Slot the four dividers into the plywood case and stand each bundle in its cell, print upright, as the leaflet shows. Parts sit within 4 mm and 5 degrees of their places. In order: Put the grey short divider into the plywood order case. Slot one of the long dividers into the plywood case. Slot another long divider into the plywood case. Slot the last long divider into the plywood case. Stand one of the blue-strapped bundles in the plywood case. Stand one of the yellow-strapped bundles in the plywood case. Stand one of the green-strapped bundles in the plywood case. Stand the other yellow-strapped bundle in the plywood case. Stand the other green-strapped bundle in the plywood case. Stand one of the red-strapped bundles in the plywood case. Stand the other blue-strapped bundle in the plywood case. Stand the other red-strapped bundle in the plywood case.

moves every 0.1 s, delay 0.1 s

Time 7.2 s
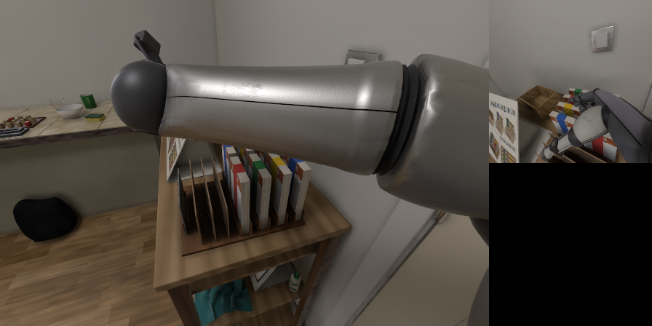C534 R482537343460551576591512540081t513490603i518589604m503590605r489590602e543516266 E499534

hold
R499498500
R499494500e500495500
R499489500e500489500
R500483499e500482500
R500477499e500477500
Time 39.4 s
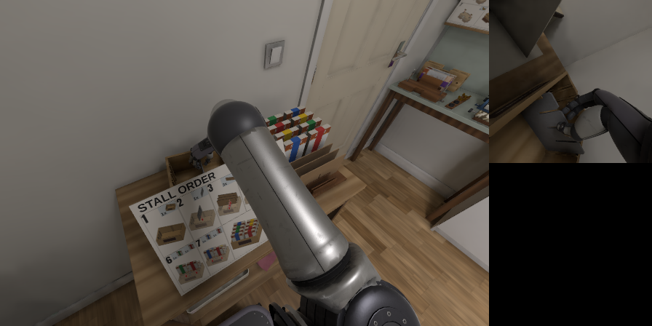C548 R463630365484597518409493459014t513526605i520553606m505553605r492534555e498548309 E471549

R511448500498504500500e505471486
R518449501497507501500
R524459502496510502500
R527468503495513503500
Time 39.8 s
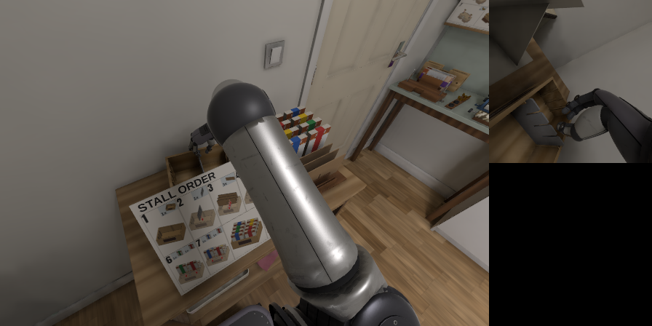C548 R467614365484597517407491464014t513526605i520553606m505553605r492534555e499539305 E471549

R531475504493516503500
R537478504492518503500
R545480505491520503500e520485498
R551483505491521503500e522486499
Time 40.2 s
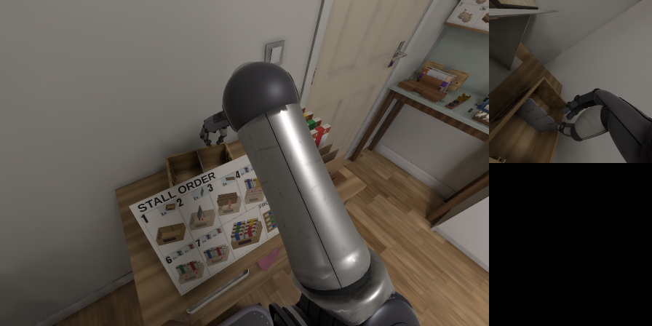C548 R478606367483598513403486482014t513526605i520553606m505553605r492534556e505532303 E471549

R557488506491522504500e524489501
R561492506491523504500e528491504
R564496506491523504500e530494506
R566500505491523504500e532497507
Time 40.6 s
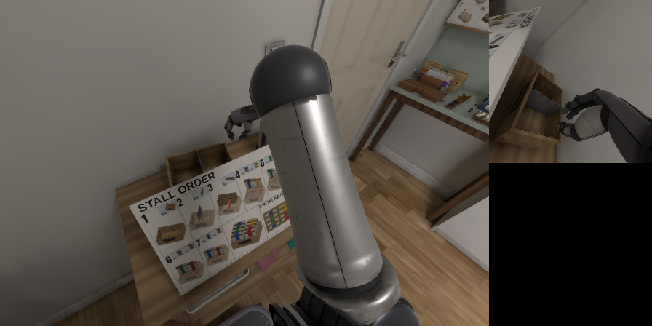C548 R497602369481598507402481510014t513526605i520553606m505553605r492534556e513528304 E471549

R567503505491522504500e533501509
R569506505491522504500e534504509
R569509504491522503500e534507510
R570512503491523503500e535510511
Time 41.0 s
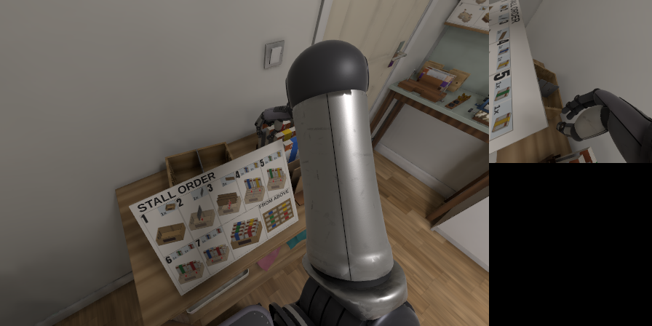C548 R519603371477597501410478537014t513526605i520553606m505553605r492534556e524528306 E471549

R569514502491523503500e535512510
R567515501491523504500e535515510
R564516500491522504500e534517509
R559517499491521503500
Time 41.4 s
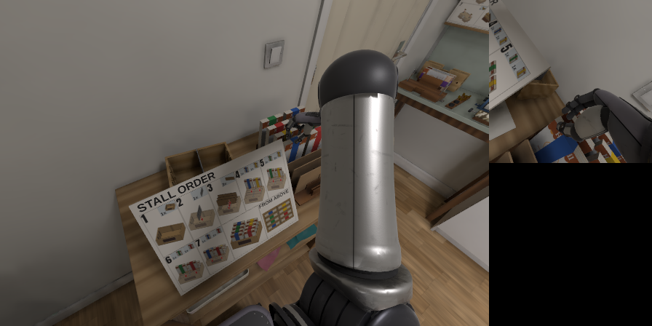C548 R542608372473596497424480561014t513526605i520553606m505553605r492534556e536531310 E471549

R553516498492519503500
R546516497493517502500
R544517495494515502500
R546520492495514502500
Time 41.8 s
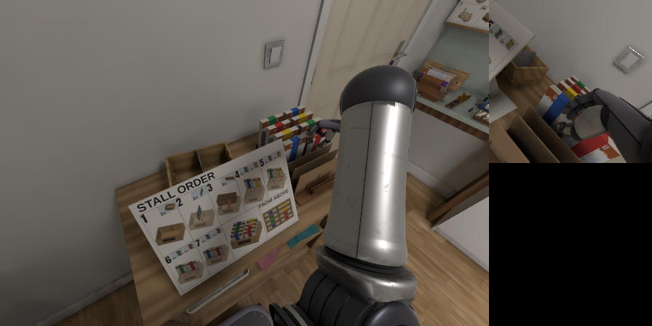C548 R560613372469595495440485578014t513526605i520553606m505553605r492534556e546536312 E471549

R543520491496511502500e526520503
R536518490
R523513492499503500500
hold
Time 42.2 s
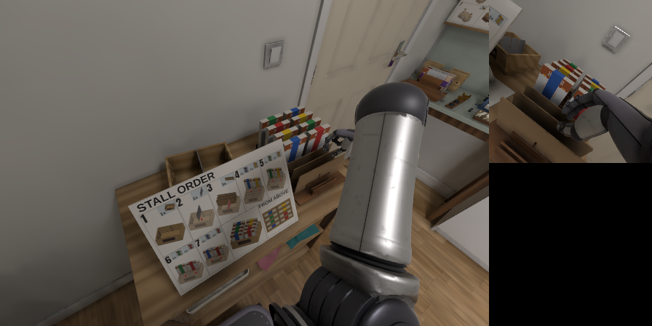C548 R574620369466594494450487585014t513526605i520553606m505553605r492534556e554543313 E471549

R503502497
hold
hold
hold
R499507498
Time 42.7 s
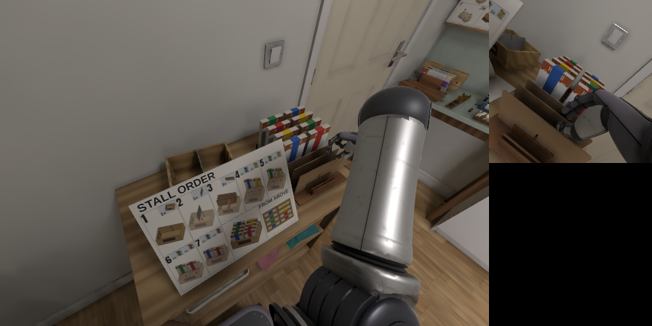C548 R576621368466594494450487586014t513526605i520553606m505553605r492534556e557544313 E471549

R499515498
R499522497500500501500
R499524498t500504500i500494500m500496500
R499522498t500505500m500495500
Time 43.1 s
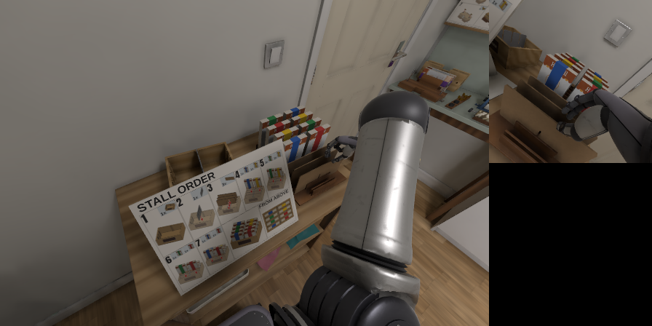C548 R576626368466594494450487586014t513526605i520553606m505553605r492534556e558546314 E471549

R499519498t500505500i500493500m500495500
R499512499t500505500i500493499m500495500
Rt500505500i500494499m500495500
Rt500502500i499498500m500495500
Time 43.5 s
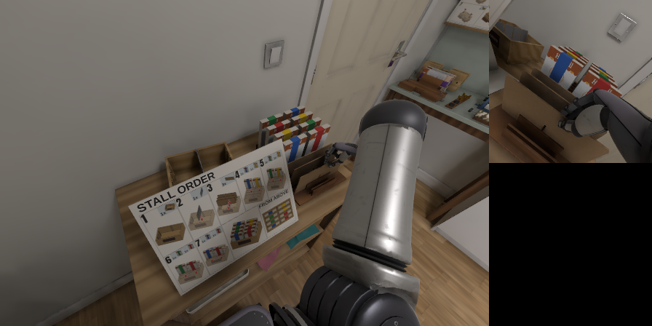C548 R576633368465594494450487586001t513532605i521545606m505546606r492534556e560550314 E471549

Rt500504498i499497499m500499499
R499500499t501509496i498494497m500498497r500500497
hold
R499494499t500509497m500497498
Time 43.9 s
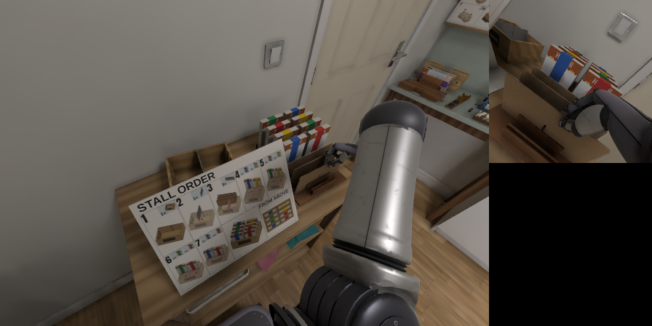C548 R576633368465594494450487586000t513533604i520544606m505545605r492534554e560551314 E471549

R499484499m500497499r500500498e494493500
R499469500499500499500r500500498e489484498
R498453500497500498500r500500498e483476496
R498439500496500498500e481470493
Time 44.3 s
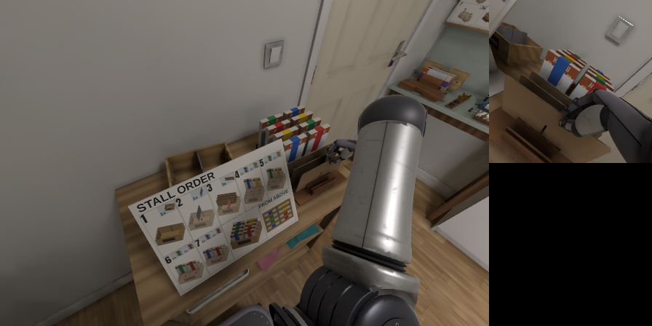C548 R576627368466594494450488586000t513533604i520544605m506545605r492534551e558548314 E471549

R498431499497500498500r500500498e482467490
R498428499e485468487
R498427499e488471486
R496427499i499495499r500501498e488473485
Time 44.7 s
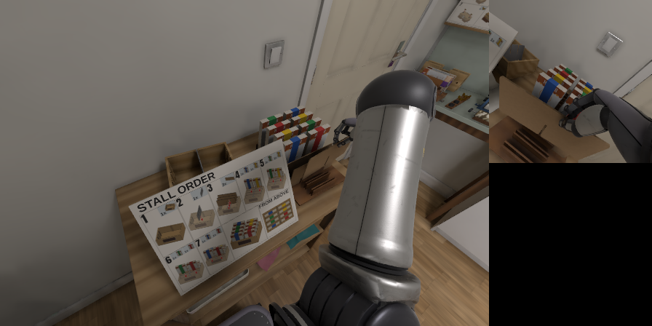C548 R576605368468594491450491586000t512533604i520544605m506545605r492534549e552537311 E471549

R493427499e488475485
R485429499e485475484
R476431499500501500500e480476484
R465438499500502500500t502509497r500501499e472476483
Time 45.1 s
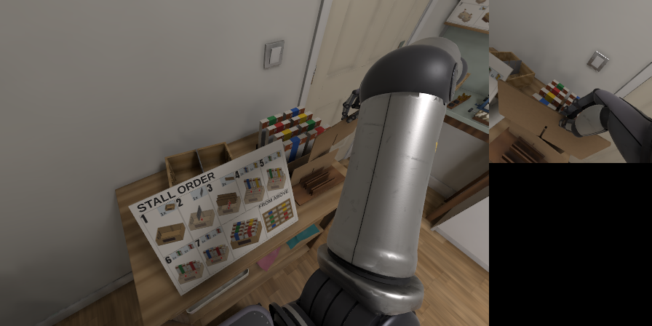C548 R573581368468594491450491586000t512533604i521544606m506545605r492535548e547528306 E471549

R453447499500503500500e463477483
R443460499500503500500e455480483
R434473500501503500500e450484482
R430488499501503500500e447489482
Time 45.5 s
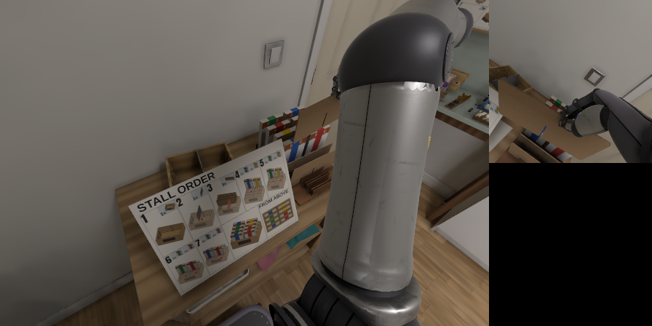C548 R557564368468594492453491588000t513533604i521544606m506545605r492536547e536520300 E471549

R428500499500503501500e446494482
R428509498500503501500e447498483
R429516498500503500500e449503483
R431521497500503500500e451506482
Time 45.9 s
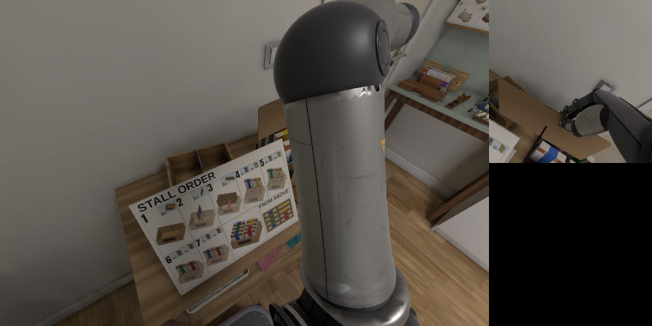C548 R534564368467594494456491589000t513533604i521544606m506545605r492536547e518517294 E471549

R432526496500503500500
R434529496e466504480
R435532496500502500500e479499478
R437534495500502500500e490494479
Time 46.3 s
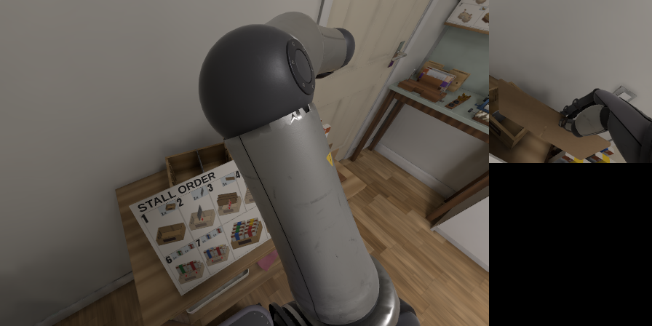C548 R511573367467594495459491591000t513533604i521544606m506545605r492536547e503519287 E471549

R438536494500503500500e496493482
R439537493e501493488
R439539492501503500500e505494494
R442540491e509495502
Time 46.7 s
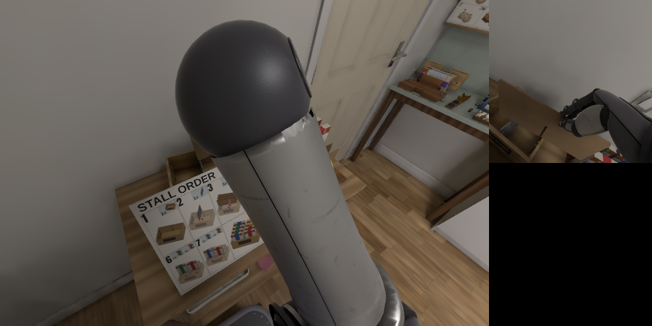C548 R491585366467594495461491592000t513533604i521544606m506545605r492536547e500517281 E471549

R445541490e513497509
R454536490500501500500e515499514
R464528491e511502513
R477518494e505503509
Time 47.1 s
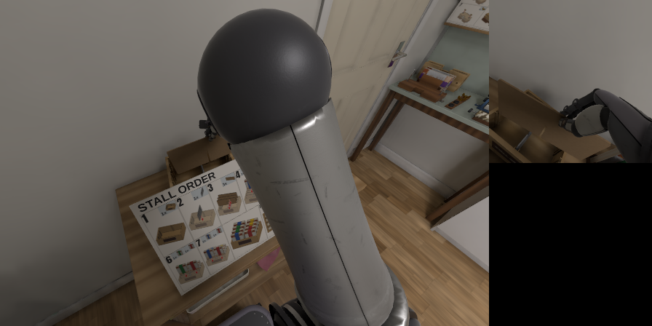C548 R473599363467594496463491593000t513533604i521544606m506545605r492536547e504516283 E471549

R488509496
hold
hold
hold
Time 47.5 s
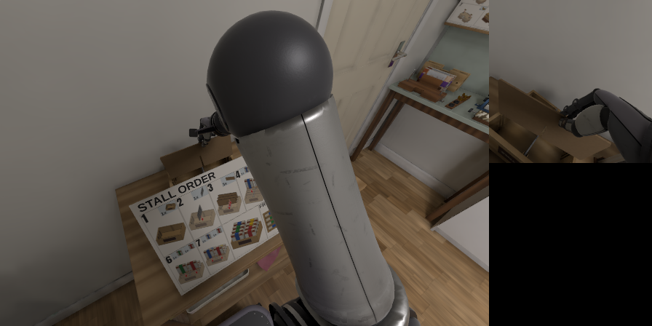C548 R469602361467594496463491593000t513533604i521544606m506545605r492536547e505517286 E471549

R501500500499502502500
R502502501498503503500
R503504502497505505500
R503505503496506505500
